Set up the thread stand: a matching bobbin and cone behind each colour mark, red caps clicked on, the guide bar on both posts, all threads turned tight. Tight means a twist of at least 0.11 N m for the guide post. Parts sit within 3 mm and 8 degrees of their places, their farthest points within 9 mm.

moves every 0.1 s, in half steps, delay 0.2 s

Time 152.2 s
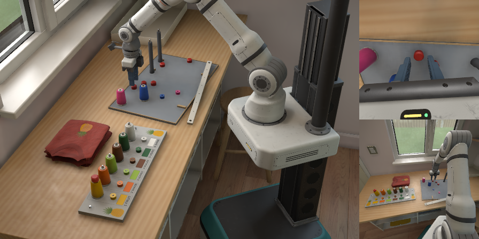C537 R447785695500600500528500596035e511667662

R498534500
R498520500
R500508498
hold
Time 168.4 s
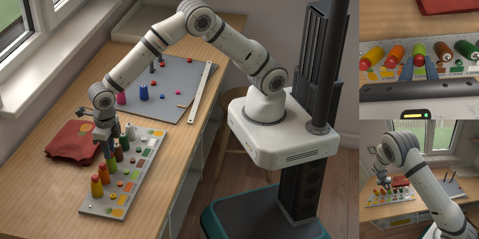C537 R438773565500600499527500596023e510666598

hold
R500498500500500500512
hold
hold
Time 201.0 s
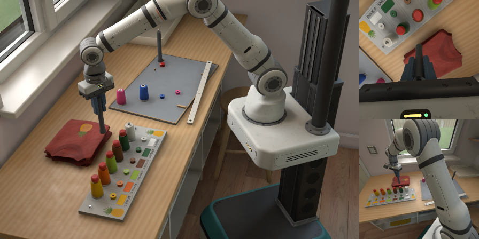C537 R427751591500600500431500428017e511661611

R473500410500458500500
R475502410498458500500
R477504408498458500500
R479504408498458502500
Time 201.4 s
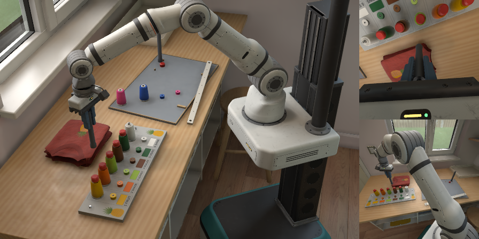C537 R422751572501600500456501410017e505670601

R481504408500458502500
R485506409500458500500
R493510409500460500500
R499516412500460500500
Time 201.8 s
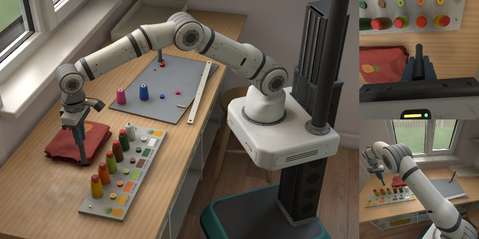C537 R417752553500600500485500401017e499681591

R508518414498458500500
R516524417498458500500
R526530426500460500500
R535534436500464500500
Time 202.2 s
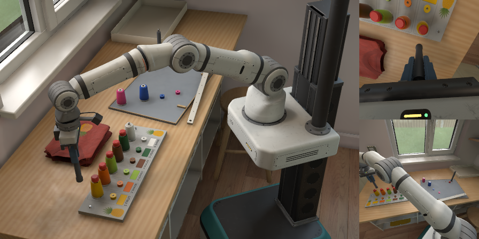C537 R418756534501600500515500401017e497693581

R537534459500476500500
R534528476500488500500
R521514490
hold
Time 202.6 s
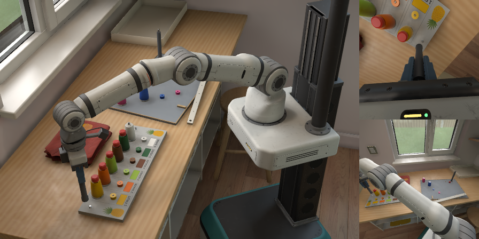C537 R425763523501600501536500407017e500694576

R500500502498500500500
R500500502
hold
hold
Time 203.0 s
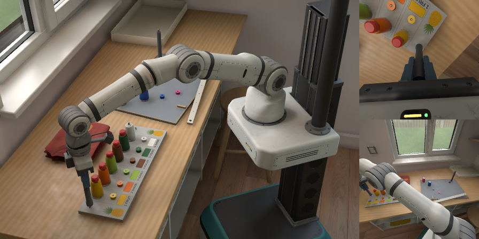C537 R426764522501600500537500407017e501692576

R500504500
R500508502
R500512502
R500510500
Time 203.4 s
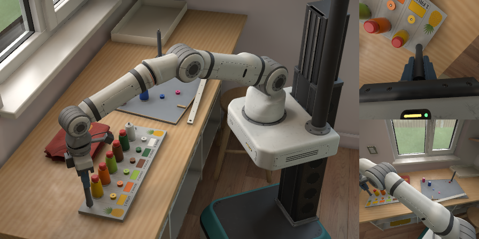C537 R426765522501600500537499407017e501693576

R502510500
R502510500
hold
hold
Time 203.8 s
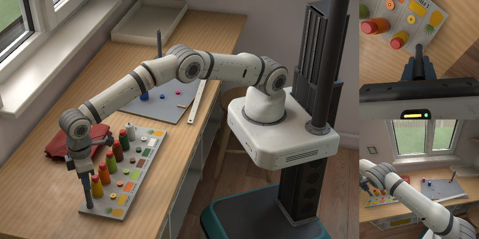C537 R426767522500600500537500407017e501693576

hold
R500504500500546500500
R500504500500592500500
R500504500500616498500
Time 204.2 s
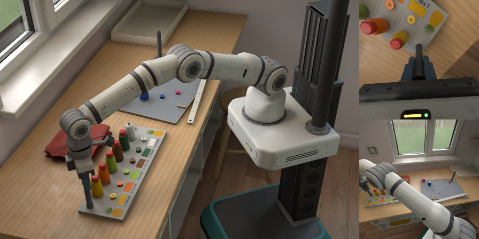C537 R426767522500600500527500404017e501693576

R500504500500618498500
R500504500500618498500
R500504500500618498500
R500504502500618498500
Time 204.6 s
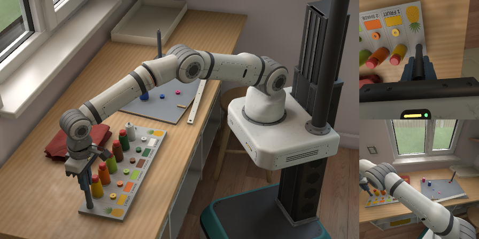C537 R426767522500600500448500415017e501693576

R500504502498618500500
R502504502498618500500
R500504502498618498500
R502504502498618500500
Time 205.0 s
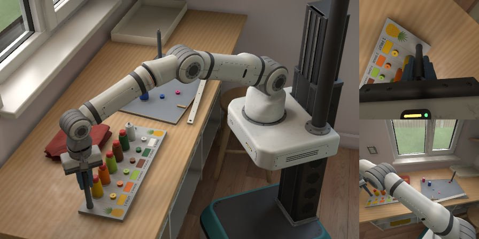C537 R426767522500600500402500481017e501693576

R502504502498614500500
R502504502498588500500
R502502500498560500500
R502502500498544500500
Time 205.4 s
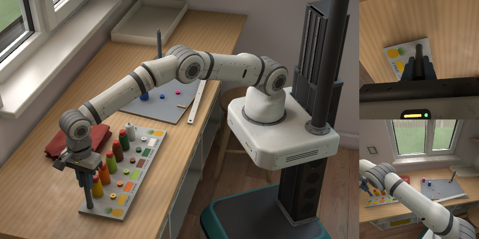C537 R426767522500600500416500554017e500693576

R502502500498540500500
R502502500498540500500
R502502500498544500500
R502502500498570500500
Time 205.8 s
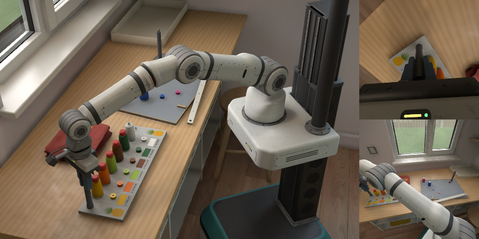C537 R426767522501600500435500576017e500693576

R502502500498598502500
R502502500498614502500
R502502500498618502500
R500502500498618502500
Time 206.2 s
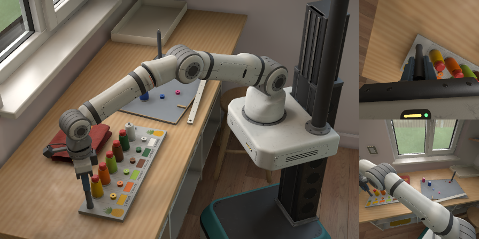C537 R426767522501600500491500600017e500693576

R500502500498618502500
R500502500500618502500
R500502500500618502500
R500502500500618502500
